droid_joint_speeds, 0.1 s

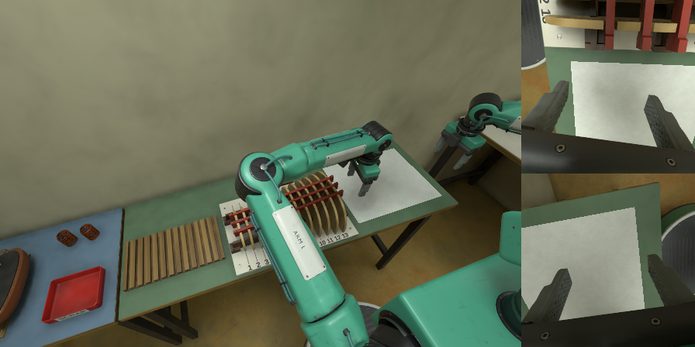R joints 132 71 -124 113 -76 91 -51, 493 -412 980, 0 0 -100, -100 1 0, 82. L joints 109 12 -99 97 108 -82 164, 513 -54 967, 0 0 -100, 99 -15 0, 82. Torso joints 530. Base. Camera 106 392 1646, 63 -17 -76, -31 -95 -5

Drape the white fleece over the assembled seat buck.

[-0.15, 0.04, -0.04, 0.06, -0.13, -0.15, 0.02, 0.25, -0.16, -0.24, -0.09, -0.08, -0.15, 0.15, 0.15, 0.26, 0.001, 0.000, 0.000, 0.00]
